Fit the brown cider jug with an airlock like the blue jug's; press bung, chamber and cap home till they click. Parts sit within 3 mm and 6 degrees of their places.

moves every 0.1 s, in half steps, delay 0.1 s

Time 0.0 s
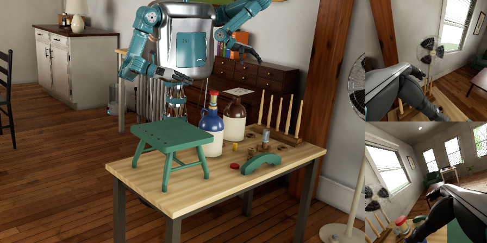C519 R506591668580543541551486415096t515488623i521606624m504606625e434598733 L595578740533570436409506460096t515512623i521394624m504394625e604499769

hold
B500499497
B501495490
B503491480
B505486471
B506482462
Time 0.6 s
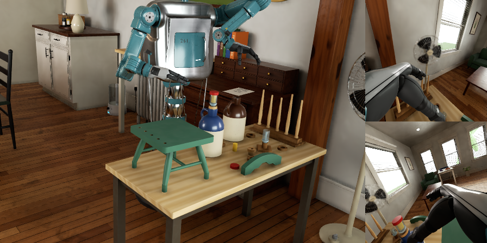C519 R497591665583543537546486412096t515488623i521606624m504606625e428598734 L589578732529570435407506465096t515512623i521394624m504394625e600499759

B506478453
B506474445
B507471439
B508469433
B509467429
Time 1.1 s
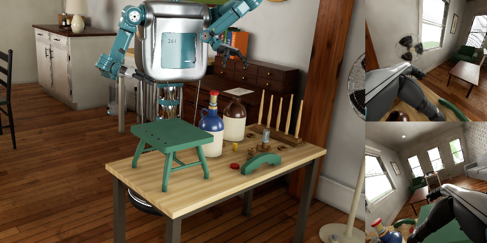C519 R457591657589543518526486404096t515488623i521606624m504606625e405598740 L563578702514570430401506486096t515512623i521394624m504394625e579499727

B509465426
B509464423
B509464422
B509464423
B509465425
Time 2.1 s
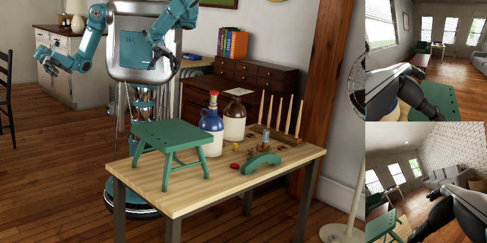C519 R359591677585543468471486405096t515488623i521606624m504606625e359598775 L472579659475570433409506541096t515512623i521394624m504394625e499499672

B505481458
B505485467
B504489476
B502493486
hold
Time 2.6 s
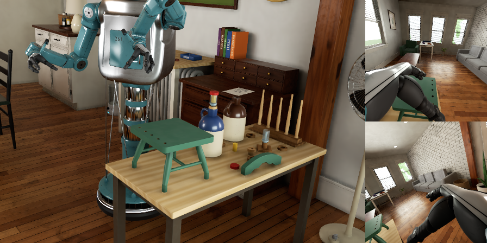C519 R341591688580543458460486409096t515488623i521606624m504606625e353598785 L451579657467570437414506551096t515512623i521394624m504394625e480499666

hold
hold
hold
hold
hold
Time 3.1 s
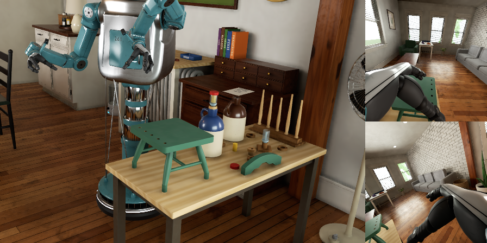C519 R342591688580543458460486409096t515488623i521606624m504606625e353598785 L452578657467570437414506551096t515512623i521394624m504394625e480499667

hold
hold
B501499502
B505495508
B510490517
B516484525
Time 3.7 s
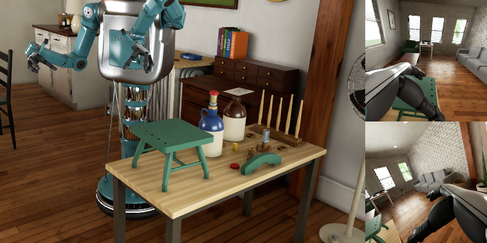C519 R342591686581543460462486409096t515488623i521606624m504606625e350598781 L452578657468570436413506550096t515512623i521394624m504394625e480499666

B521479533
B525475540
B529472547
B534468553
B538465559
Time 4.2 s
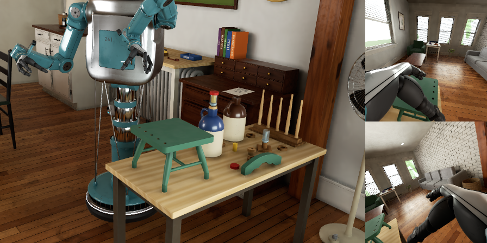C519 R338591663586543472476486404096t515488623i521606624m504606625e330598756 L452578651478570432407506536096t515512623i521394624m504394625e477499664

B541462565
B544459569
B546457573
B549456576
B550455578
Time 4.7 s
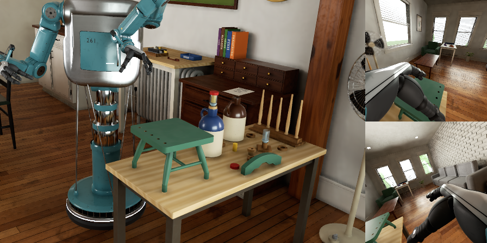C519 R340591623590543496502486401096t515488623i521606624m504606625e308598709 L453578641497570428401506510096t515512623i521394624m504394625e475499661

B551454579
B552454580
B551454579
B550454578
B549455576
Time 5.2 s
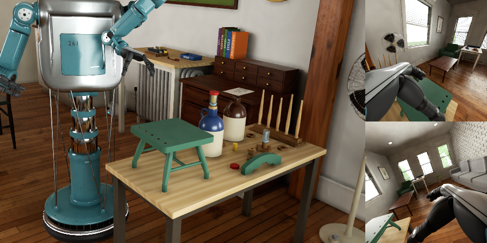C519 R357591578587543524533486406096t515488623i521606624m504606625e299598651 L459578630519570431402506479096t515512623i521394624m504394625e473499656

B547457574
B545459570
B542462565
B538465560
B534468555
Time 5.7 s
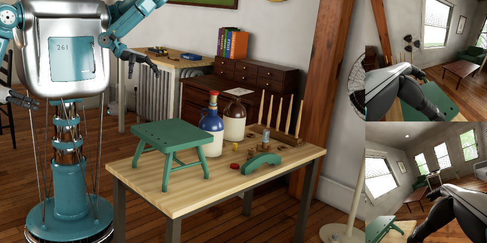C519 R383591545577543547557486419096t515488623i521606624m504606625e307598600 L466578623537570439412506453096t515512623i521394624m504394625e473499652

B530471549
B526475541
B521479534
B516483526
B511488518
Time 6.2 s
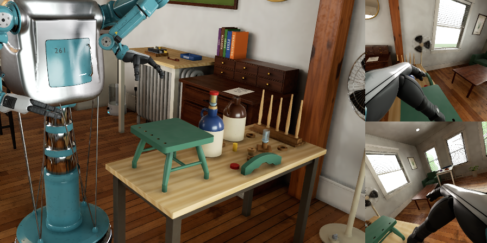C519 R402591528568543559570487429096t515488623i521606624m504606625e317598573 L472579619547570446421506439096t515512623i521394624m504394625e473499649

B506494510
B503498505
B504496508
B509489516
B515482526
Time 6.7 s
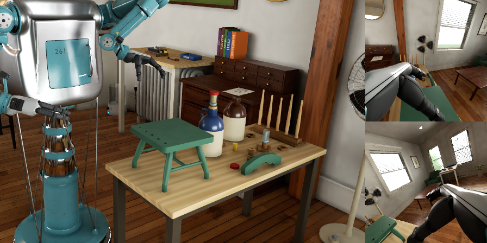C519 R408591526566543562572486432096t515488623i521606624m504606625e320598566 L473578620549570448423506436096t515512623i521394624m504394625e473499649

B521476536
B527471545
B532467553
B536463559
B539460565
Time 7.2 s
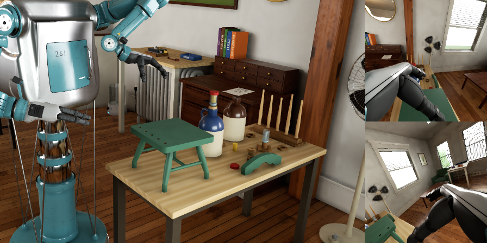C519 R429591514555543572583486445096t515488623i521606624m504606625e338598537 L478578617557570457435506424096t515512623i521394624m504394625e473499646

B542457570
B544455574
B546454576
B547453577
B547453577
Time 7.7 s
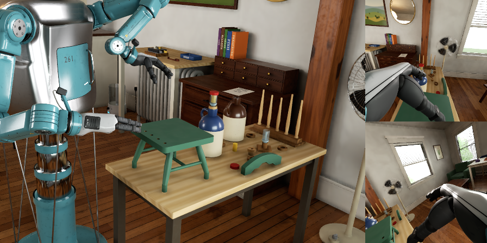C519 R468591502532543585595486471096t515488623i521606624m504606625e376598498 L486578615567570474459506409096t515512623i521394624m504394625e474499641

B546453576
B545455574
B543457570
B539460565
B535464559
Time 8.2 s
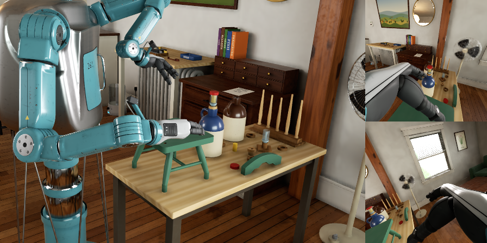C519 R511591502507543590599486499096t515488623i521606624m504606625e422598472 L496578615571570495487506401096t515512623i521394624m504394625e476499637

B531468552
B526472544
B521477536
B515483527
B509489517
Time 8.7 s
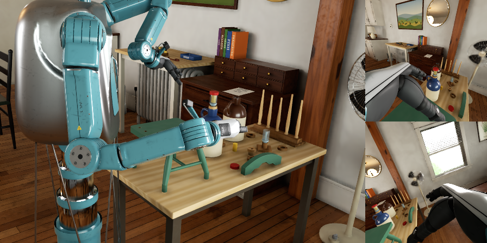C519 R536591508490543590598487517096t515488623i521606624m504606625e451598464 L502578617571570507504506400096t515512623i521394624m504394625e478499636

B504495508
B502497505
B502492510
B504484519
B507476528
